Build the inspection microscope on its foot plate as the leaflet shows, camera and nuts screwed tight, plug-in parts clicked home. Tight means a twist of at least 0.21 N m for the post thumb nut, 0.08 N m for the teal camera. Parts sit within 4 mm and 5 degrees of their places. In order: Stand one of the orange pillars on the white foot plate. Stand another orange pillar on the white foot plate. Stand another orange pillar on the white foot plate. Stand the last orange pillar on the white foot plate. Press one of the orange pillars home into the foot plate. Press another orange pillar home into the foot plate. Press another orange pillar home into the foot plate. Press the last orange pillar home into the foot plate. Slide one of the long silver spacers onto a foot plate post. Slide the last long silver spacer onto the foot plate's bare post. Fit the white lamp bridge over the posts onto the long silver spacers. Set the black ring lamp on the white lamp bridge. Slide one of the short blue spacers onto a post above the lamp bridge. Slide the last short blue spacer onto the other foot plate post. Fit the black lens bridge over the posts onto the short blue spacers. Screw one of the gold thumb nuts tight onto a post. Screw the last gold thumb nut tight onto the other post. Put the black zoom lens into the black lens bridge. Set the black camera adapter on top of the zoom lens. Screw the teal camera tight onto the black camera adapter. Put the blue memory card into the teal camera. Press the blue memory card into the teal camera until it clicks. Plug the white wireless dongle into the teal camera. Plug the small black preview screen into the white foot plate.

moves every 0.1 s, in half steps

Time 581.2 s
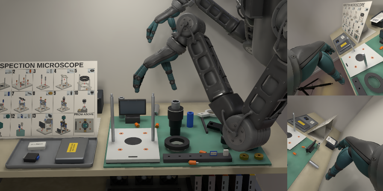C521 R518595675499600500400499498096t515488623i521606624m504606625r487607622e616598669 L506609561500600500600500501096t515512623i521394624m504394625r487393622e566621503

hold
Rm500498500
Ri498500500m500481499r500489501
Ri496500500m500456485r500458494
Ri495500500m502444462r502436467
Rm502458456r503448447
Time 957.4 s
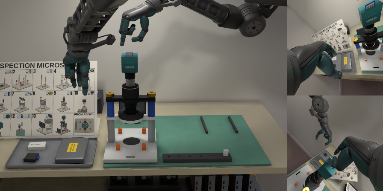C521 R486577584477597492409476468019t518530616i515582629m506544574r490540566e596568631 L448604546500600500543499410065t515494624i524413626m506413625r490460566e492511454

Rt496451516i500533495
Rt498471502
Rt499489498
Rt500496499
hold
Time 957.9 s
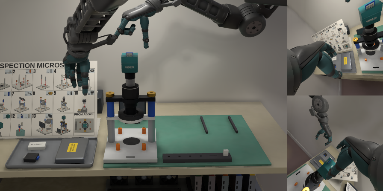C521 R486577584477597492409476468071t515489623i515606624m506544574r490540566e596568631 L448604546500600500543499410065t515494624i524413626m506413625r490460566e492511454

hold
hold
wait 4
R520518494502490500500t500513502i500486502
R544538489504482502500t500517502i500483502
R568558485506474504500t500515501i500485501
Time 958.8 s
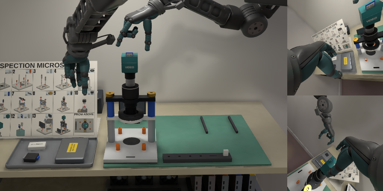C521 R490580582477597492411476462056t515498625i515594626m506544574r490540566e599569633 L448604546500600500543499410065t515494624i524413626m506413625r490460566e492511454

R580566480508468504500t500510500i500489500
R586572476508464504500t500510500i500489500
R588574478508464504500t500512500i500488500
R590576478508464504500t500511500i500488500
R588574478508464504500t500509500i500488500
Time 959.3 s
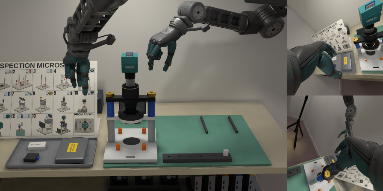C521 R512598577476597492427477435030t515515625i515576626m506544574r490540566e617571641 L448604546501600500543499410065t515494624i524413626m506413625r490460566e492511454

R588574476508464502500t500509500i500489500
R588574476508464502500t500509500i500494500
R588574476508464504500t500501499i500496499
R588574478508464504500t501506498i501492498m500500498r500501498
R586574478508464504500t500502499i500498499m500499500r500501500
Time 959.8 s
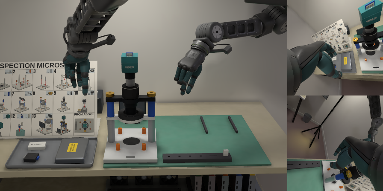C521 R534617571475597492452480414015t515524624i515565625m506544574r490540566e628569648 L448604546501600500543499410065t515494624i524413626m506413625r490460566e492511454

R586574478508464504500t500507499i500495499m500500499r500500499
R588574476508462504500t500509499i500494499m500500497r500500497
R588574476510462504500t500509498i501492498m500500497r500500497
R588574478510464504500t500498501i500505501m500500502r500500501
R586572476508466502500i499508502m500500502
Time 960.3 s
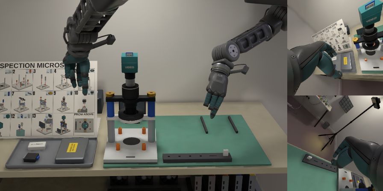C521 R556636565474596492483487402001t515534622i516558623m506543571r490540563e633567651 L448604546500600500543499410065t515494624i524413626m506413625r490460566e492511454

R580574478508466502500m500500502r500500503
R566572481506470502500m500500501
R536562485504482502500
R510546492m500500501
R496526496500498500500
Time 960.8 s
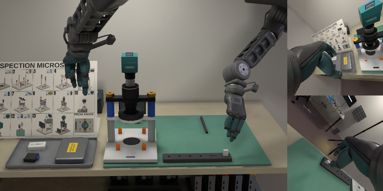C521 R569653561474596491503492400011t515528624i515565625m506543574r490540566e632568648 L448604546500600500543499410065t515494624i524413626m506413625r490460566e492511454

R496512500
R498502500
hold
hold
R496516500
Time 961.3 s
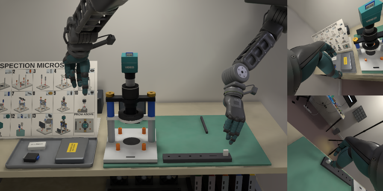C521 R569655561474596491503491400011t515528624i515565625m506543574r490540566e631569648 L448604546500600500543499410065t515494624i524413626m506413625r490460566e492511454

R494530498
R490538496
R490536496
R492532498
R494526496
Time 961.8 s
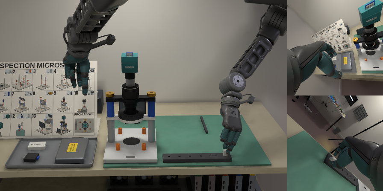C521 R566663560474596491503491400011t515528624i515565625m506543574r490540566e627571644 L448604546500600500543499410065t515494624i524413626m506413625r490460566e492511454

R496516498
hold
hold
hold
Rt500505500i500495500
hold
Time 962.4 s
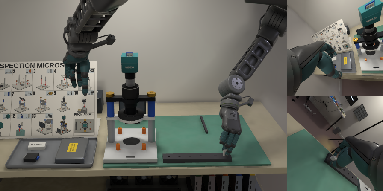C521 R566665560475596491503491400008t515530624i515563626m506543574r490540566e626571643 L448604546500600500543499410065t515494624i524413626m506413625r490460566e492511454

Ri500495500
Rt500504500i501495500
Rt500504500i501495500
Ri501495500
Rt499504500i500494500
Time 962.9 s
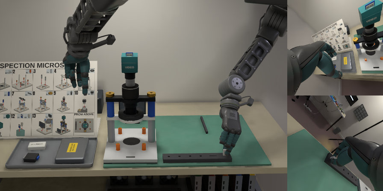C521 R566665560475596491503491400000t515536624i516557626m506543574r490540566e626571643 L448604546500600500543499410065t515494624i524413626m506413625r490460566e492511454

Rt500504500i500499500
Rt500501500i500497499
Rt501505498i502492497m500500499r500500499
Rt501509497i502487496m500500497r500500497
Rt501511496i502486495
Ri502487495m500500497r500500497
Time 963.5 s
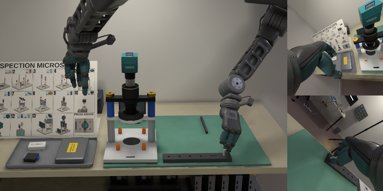C521 R566665560475596491503491400000t515537624i516555626m506544571r490540563e626571643 L448604546500600500543499410065t515494624i524413626m506413625r490460566e492511454

Rm500500497r500500497
R500496502m500500497
R500480502m500500497r500500497
R500460502
R494440502m500500497r500501497
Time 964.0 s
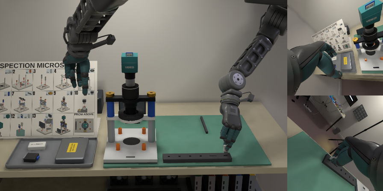C521 R566659560475596491503491400000t515537624i517555626m506544567r490541559e627571645 L448604546500600500543499410065t515494624i524413626m506413625r490460566e492511454

R488424504
R478410506
R472400511i502489496m500500497r500501498
R468394511
R468394511
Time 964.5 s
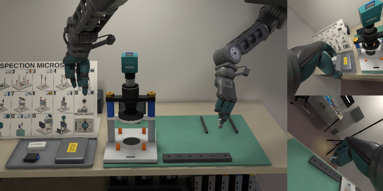C521 R560635562474596491503491400000t515537624i517555626m506544563r490542556e628566652 L448604546500600500543500410065t515494624i524413626m506413625r490460566e492511454

R468396511m500501499r499501499
R468396511
R468394513
R468394511
R468396511
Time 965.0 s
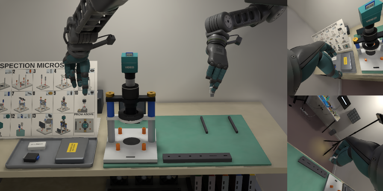C521 R552608565474596491503491400000t515537624i517555626m506545563r489543556e622560658 L448604546500600500543499410065t515494624i524413626m506413625r490460566e492511454

R468396511
R468394513
R464396513500502500500
R452404517
R438416521t503511497i501489496
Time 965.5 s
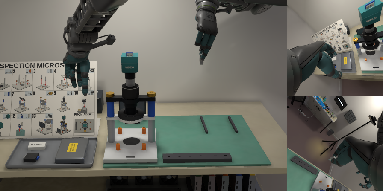C521 R542582569474596491503491400000t515537624i517555626m506545563r489543556e611553662 L448604546500600500543499410065t515494624i524413626m506413625r490460566e492511454

R421436528
R409458534
R401480538
R397492538
R397500538
